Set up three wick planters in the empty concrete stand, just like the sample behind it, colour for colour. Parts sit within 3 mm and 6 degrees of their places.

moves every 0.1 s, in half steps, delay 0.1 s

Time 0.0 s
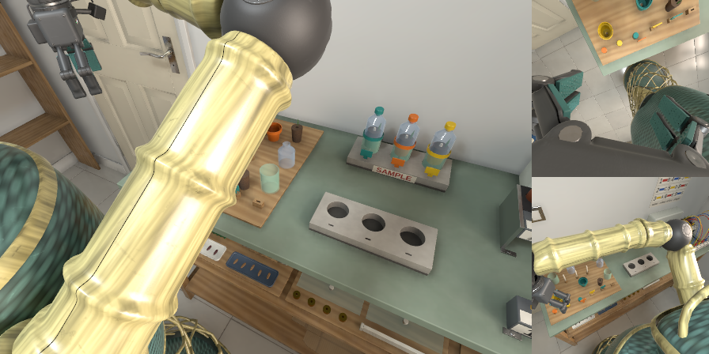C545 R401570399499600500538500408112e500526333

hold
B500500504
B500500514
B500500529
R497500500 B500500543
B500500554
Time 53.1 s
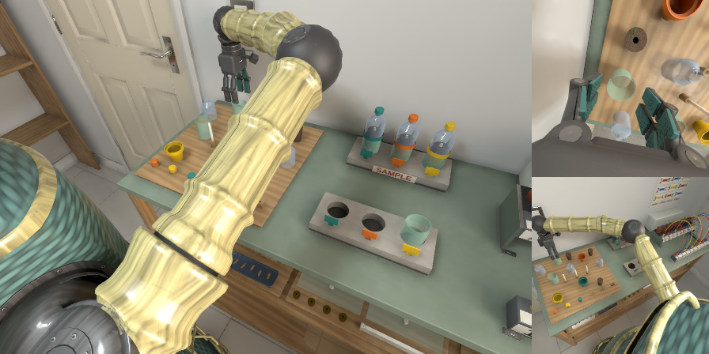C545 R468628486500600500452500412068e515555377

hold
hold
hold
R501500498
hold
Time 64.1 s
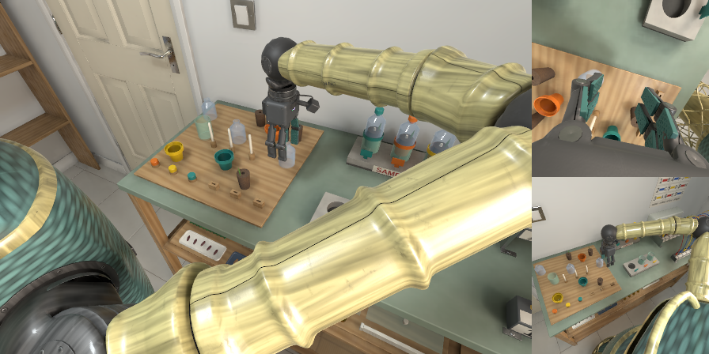C545 R503623406501600500452500412065e566544303

R416498573e456492599
R415498574e453496597
R416498573
R414496571
R414496571
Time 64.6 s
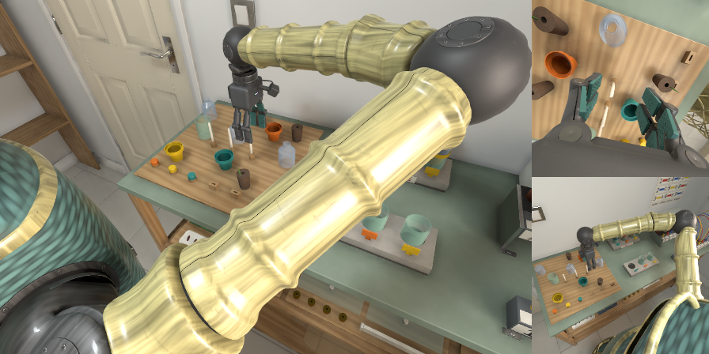C545 R480622426500600500452500412068e553541330

R416498573
R416498573
R416496573
R416496573
R417500571
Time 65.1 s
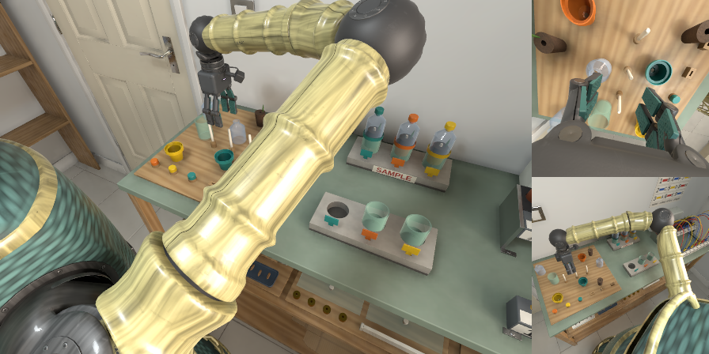C545 R457621445500600500452500412068e535540353

R421506569
R434518558
R449528544502500501500
R467526528
R483518517
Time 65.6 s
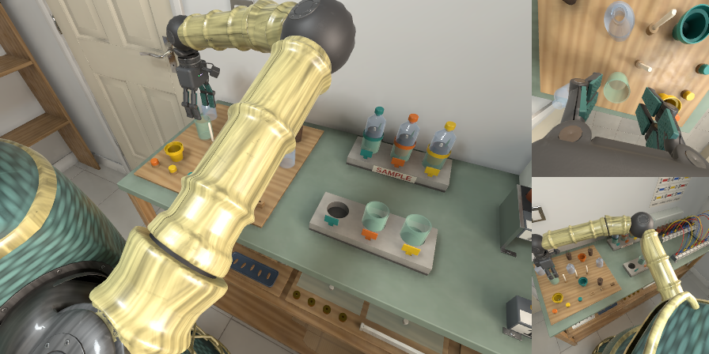C545 R440626460500600499452499412068e517544371

R494508508
hold
hold
R500500500
hold
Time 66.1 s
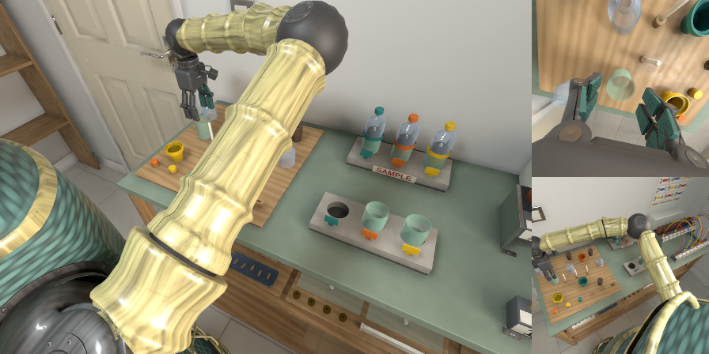C545 R438627462500600500452500412068e515545373

hold
hold
hold
hold
hold
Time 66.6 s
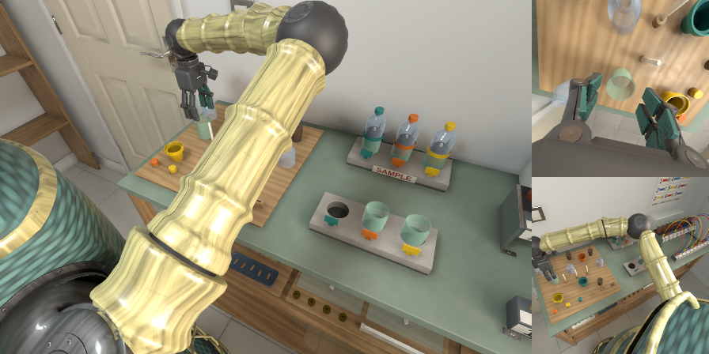C545 R438627462500600500452500412068e515545373

hold
R501500498
hold
hold
hold
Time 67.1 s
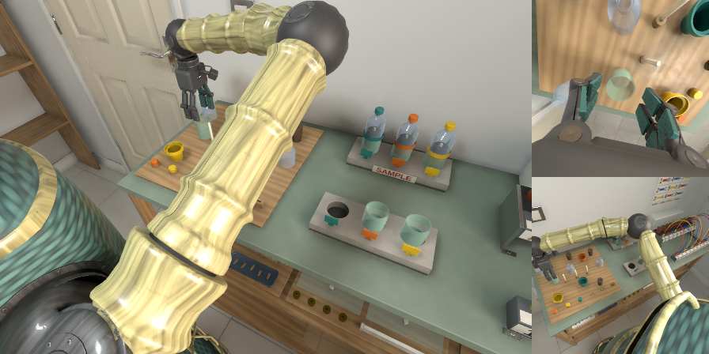C545 R438628462500600500452500412068e515545373

R501510498
R501522498
R501538498
R500546500
R500540500
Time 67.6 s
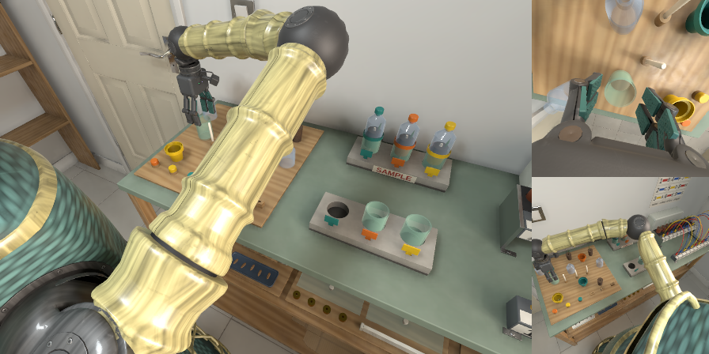C545 R439633461500600500452500412068e516547373

R500526500
hold
hold
R500500500500500497481
hold
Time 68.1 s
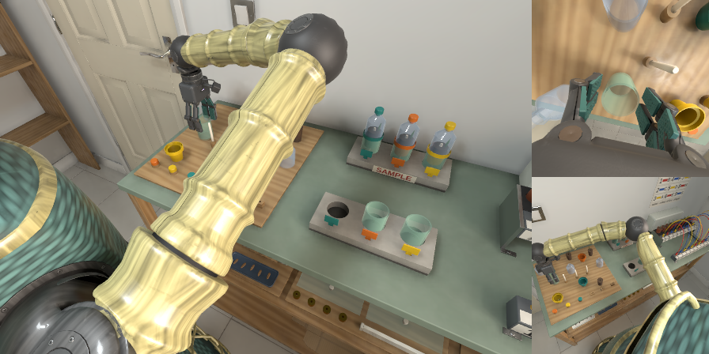C545 R439638461500600500452500412068e516550375

R498500499500500500500
hold
hold
R500500500500500500496
hold
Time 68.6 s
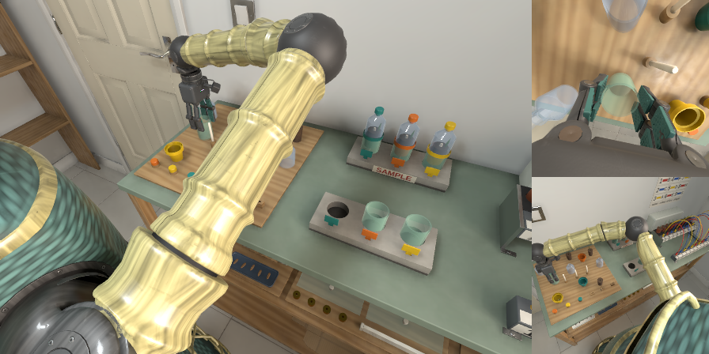C545 R439638461500600500452500412051e516550375

hold
R501490498
R502476497
R506454495
R510434490
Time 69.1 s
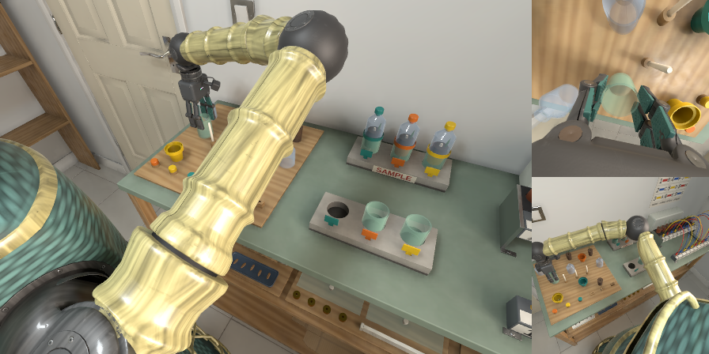C545 R439635461500600500452500412051e516549374

R514414488
R519404484
R524410477
R534430470
R550458455
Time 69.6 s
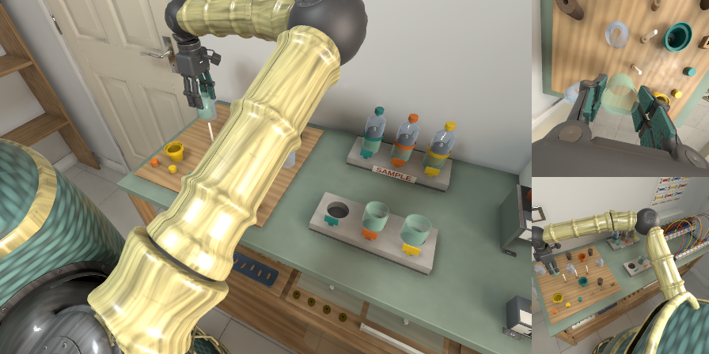C545 R444613456500600500452501412051e520538366

R565480441
R577494430
R580500427
R581502425
R581502425
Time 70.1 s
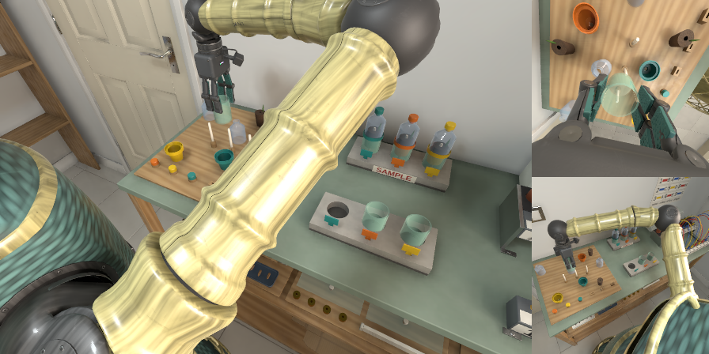C545 R463609439500600501452501412051e536534349

R584502425
R584504425
R582510426
R580516427e559524414
R580524427
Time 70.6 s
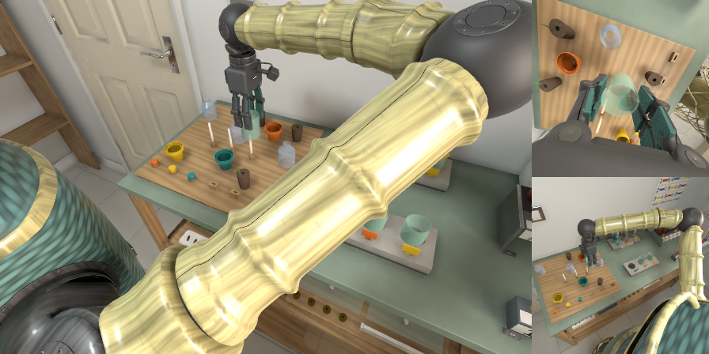C545 R482610421500600501452501412051e553535325

R580528427
R580528427
R578528428
R578528428
R578528428e534540404
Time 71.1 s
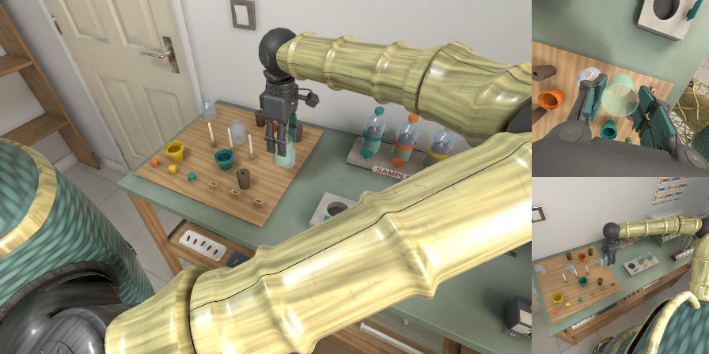C545 R506618399500600501452501412051e567543300

R578528428
R578528428
R577526430
R575526430
R566522439
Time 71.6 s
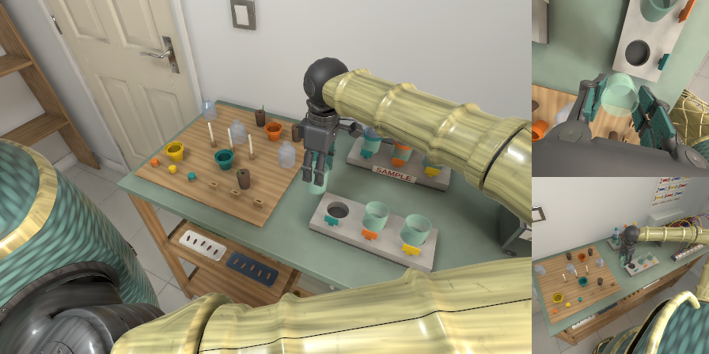C545 R527626380500600501452501412051e574554273

R553518450497500500500
R535512468
R520508482e503520475
R509504491e502512487
R503500495
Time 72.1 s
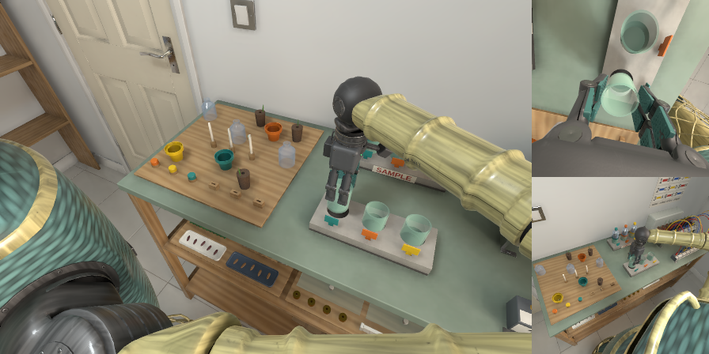C545 R538630370500600500452500412051e575561257

R499496502
hold
hold
hold
hold
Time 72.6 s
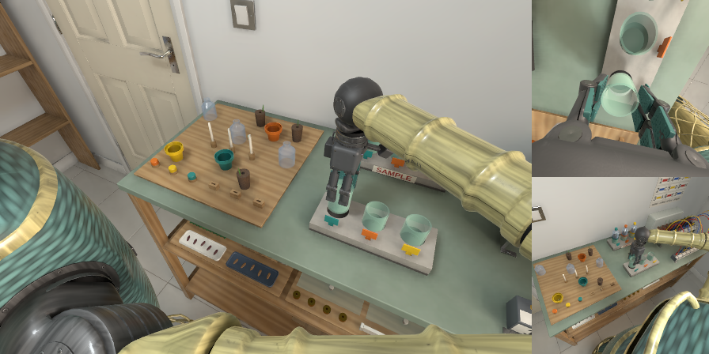C545 R538630370500600500452500412051e575561256

hold
R498506499501500498500
R498514499502500497500
R500518500
R500516500
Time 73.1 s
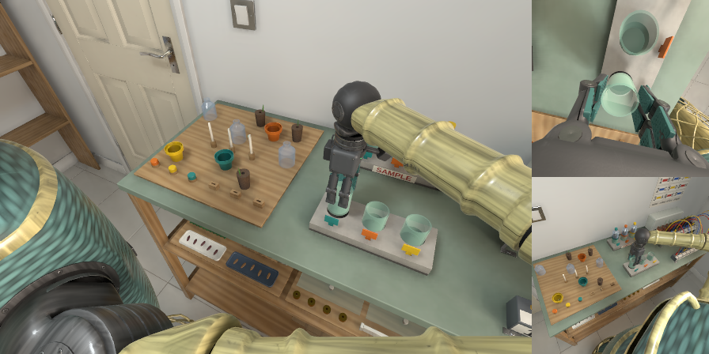C545 R538632369501600501452501412051e575562256

R498514499
R498514499
R499518502
R499522502
R500518500
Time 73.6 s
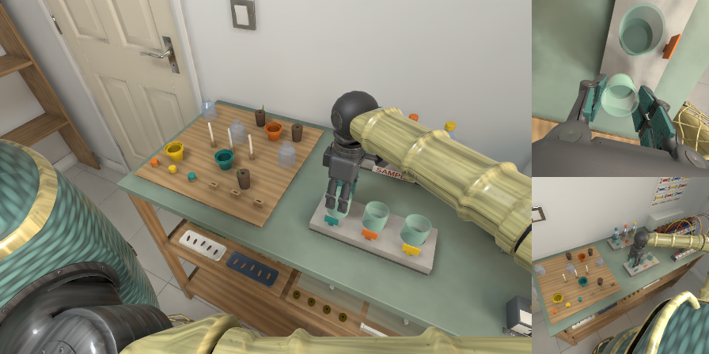C545 R538637369501600501452501412051e576563256

R498512499
hold
hold
hold
R499502502500500500510
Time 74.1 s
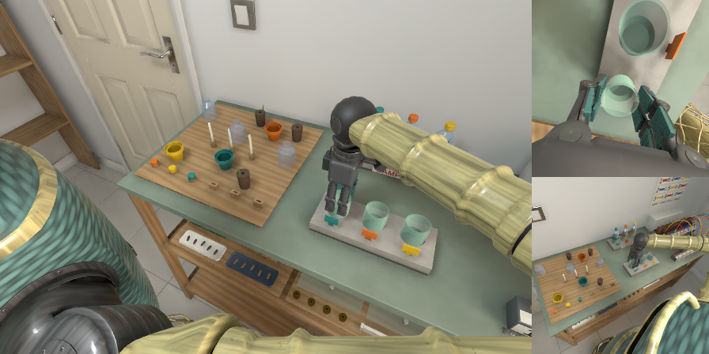C545 R538639369501600501452501412051e576564257

hold
hold
hold
R498494499
R498484499
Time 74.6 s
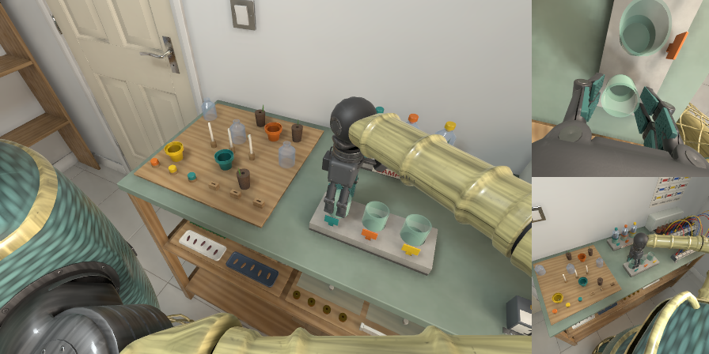C545 R538639369501600501452501412062e576564257

R497466500
R495446504
R484440508
R466450517e497478525
R443470531
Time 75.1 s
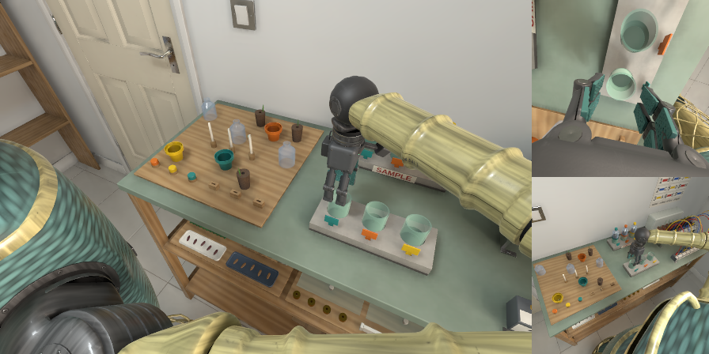C545 R537629370501600501452501412062e575560257

R424488541500500500500
R409498548
R402500551
R401500552500500500504e484470602
R400502554e481476605
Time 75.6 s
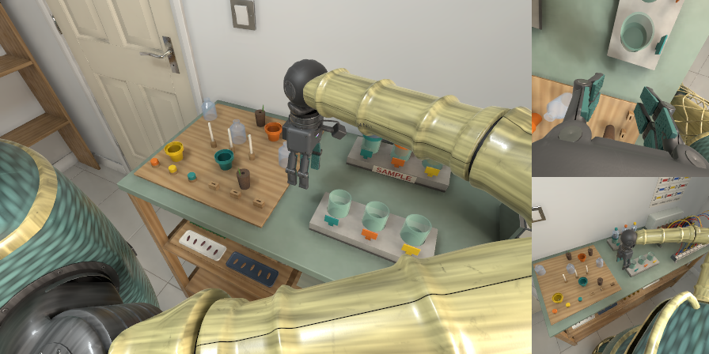C545 R514625382502600500452501412062e573551277

R400502554500500503500
R400500554
R398500553502500501504
R401502552
R401502552
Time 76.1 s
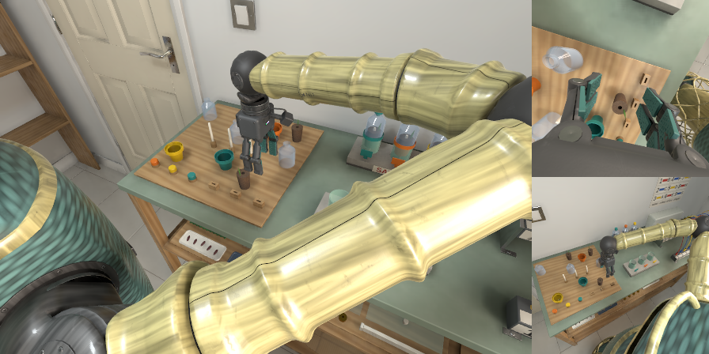C545 R490625395502600500452501412070e565543306

R401504552500500503500e451490600
R400504554500500503504e449494599
R401504552e443494597
R401502552
R401506552
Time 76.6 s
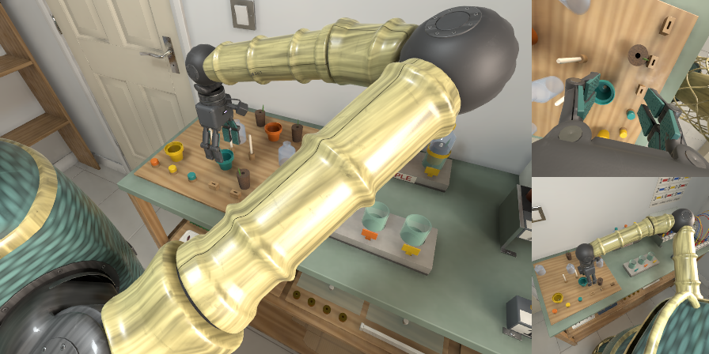C545 R461626410501600500452500412074e551539333

R400506554
R400504554
R401506552
R404512552
R412518547
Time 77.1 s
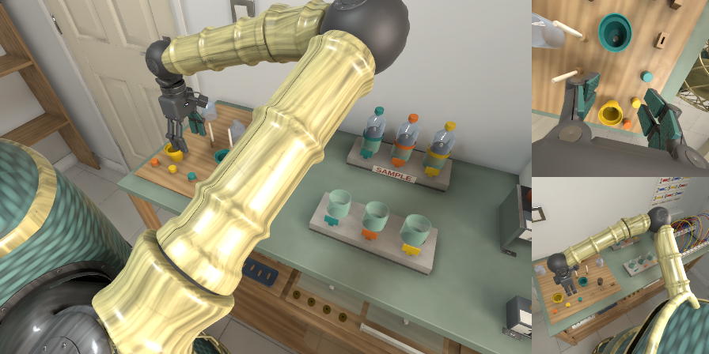C545 R434628424501600500452500412074e531537357

R428524539
R447524529
R467518518
R485510511
R494504505
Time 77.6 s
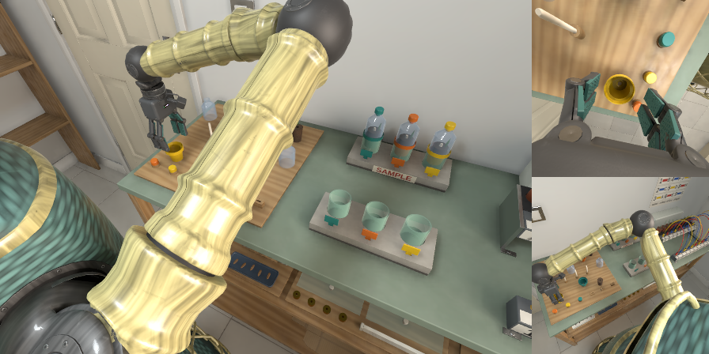C545 R419633432501600500452500412074e516541370

hold
hold
hold
hold
hold
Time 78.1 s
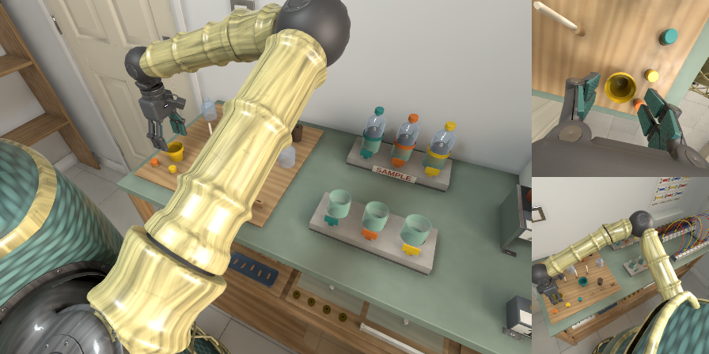C545 R419634433501600500452501412074e515541371

hold
R500508500
R501518498499500502500
R501528498
R500534500
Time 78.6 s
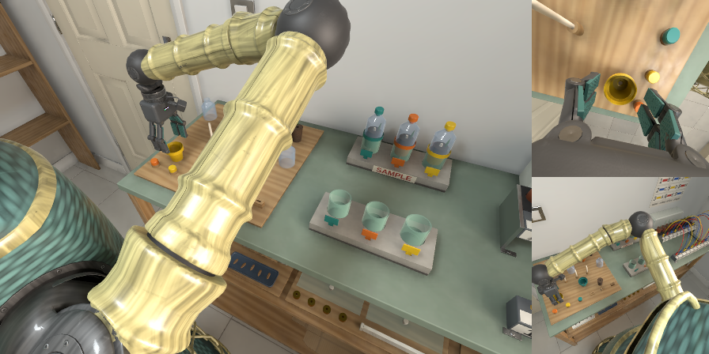C545 R419636433500600500452500412074e515542371

R498530499
R499518502
R500508500
hold
hold
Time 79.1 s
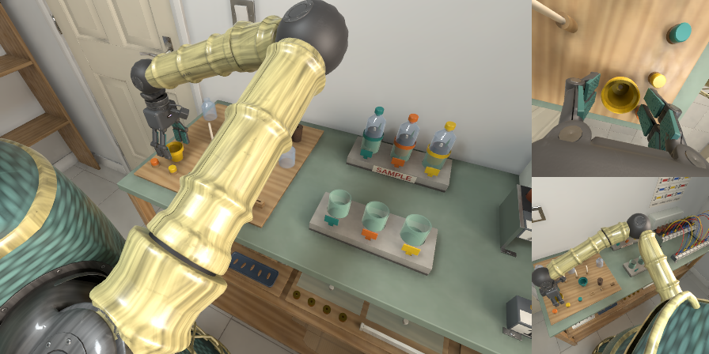C545 R419642433500600500452500412074e515545373

R500498500500500500479
hold
R500500500
hold
hold
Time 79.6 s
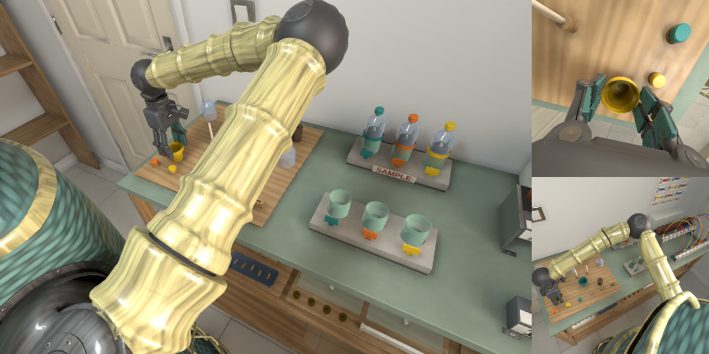C545 R419642433500600500452500412057e515545373

hold
R505494496
R515484493
R530472485
R546462474
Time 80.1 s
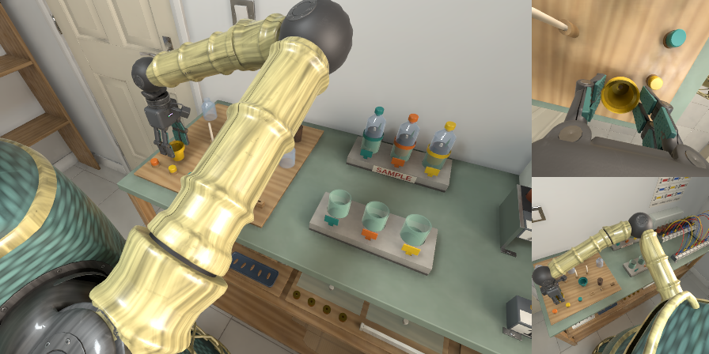C545 R421639432500600500452500412057e517544371

R564458465
R579458458
R590460454e576488424
R591460452
R591462452
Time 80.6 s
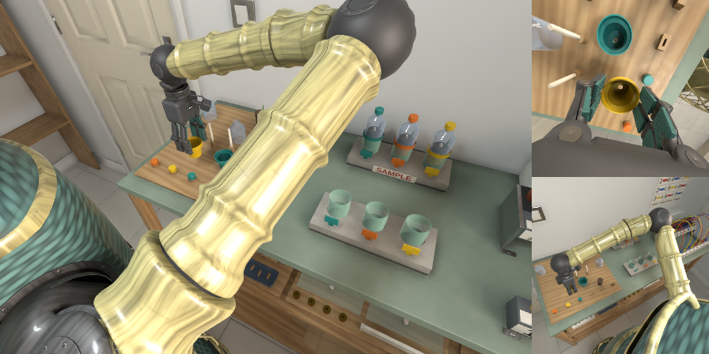C545 R441629421500600501452500412057e533539355

R591464452
R594468452
R595470450
R595470450
R595474450e557510403
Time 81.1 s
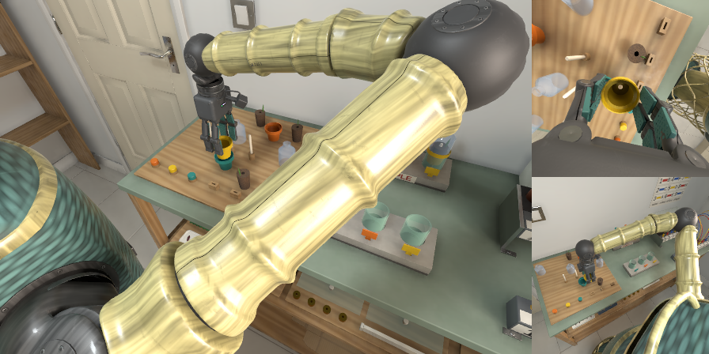C545 R465620408499600501453500412057e551537331

R595484450
R598494449
R598500449
R596502448
R598504449e537534401
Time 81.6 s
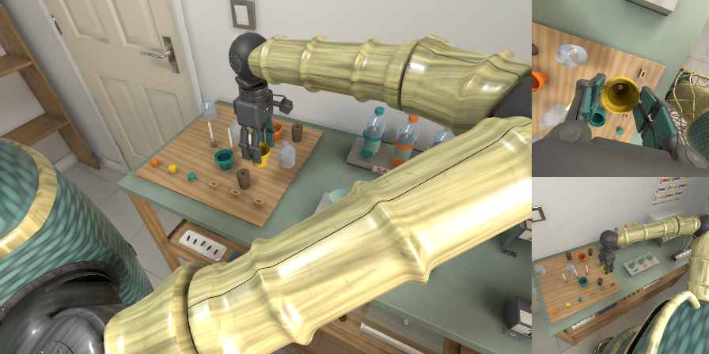C545 R489617395499600501452500412057e565541304

R598504449e534538401
R598506449
R598504449
R596504448498500499500
R596504448
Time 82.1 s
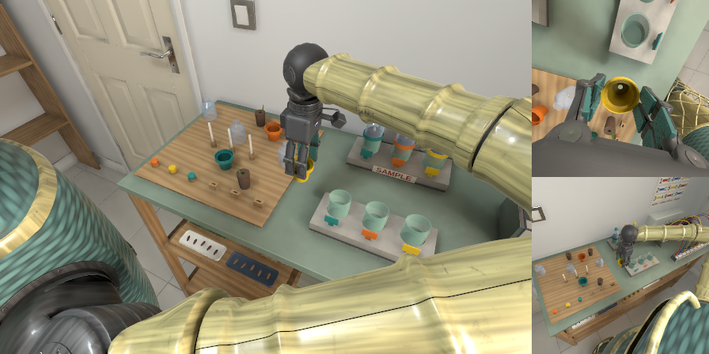C545 R517618380499600501453500412057e573550276

R598504449e509540413
R598504449e506542413
R598504449e501540420
R598502449
R598502449
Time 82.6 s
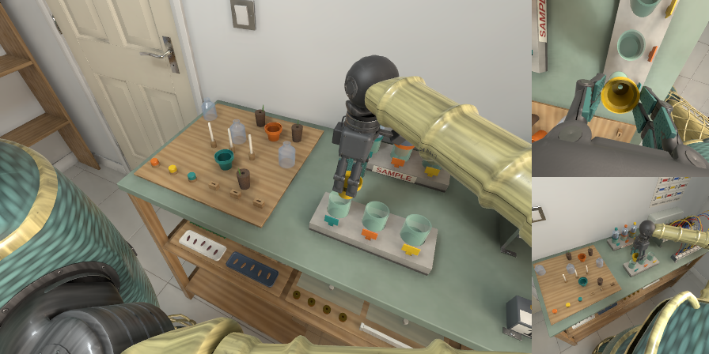C545 R543619366499600501453500412057e575561252

R598504449
R598504449
R595504453
R582506458
R566508466
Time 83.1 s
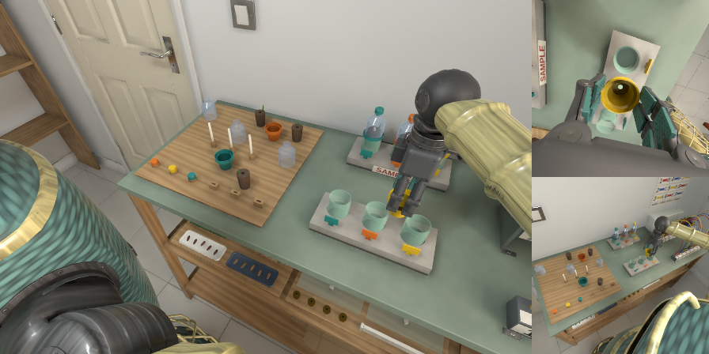C545 R569620353499600501453500412057e572569234

R546506477
R528504485498500499500
R512502494
hold
hold
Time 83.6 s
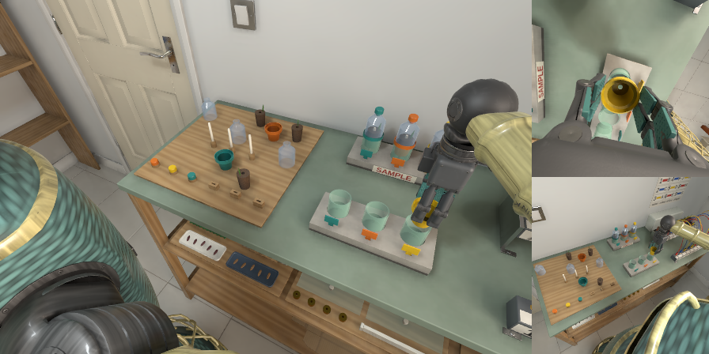C545 R578622348499600500453500412057e571573228

hold
hold
hold
hold
R498498503
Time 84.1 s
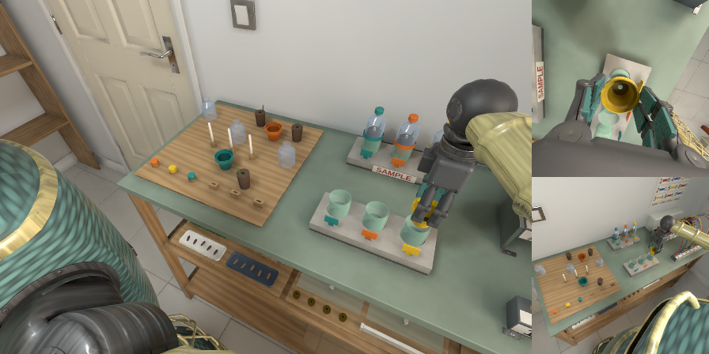C545 R578622348499600500453500412057e571573228

hold
hold
R498500499
hold
hold
